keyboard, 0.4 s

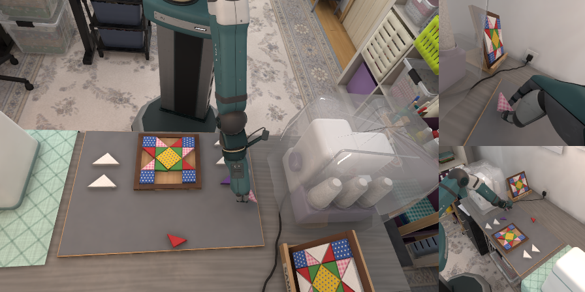R 178 720 310, 30 95 -1, -4 0 -100, 5, tips 15 34 124, 16 62 126, 7 44 68. Base. Camera 782, 12 83 54, 99 -14 0

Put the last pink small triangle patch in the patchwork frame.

> a82 r9 w19 e6 j1 x5
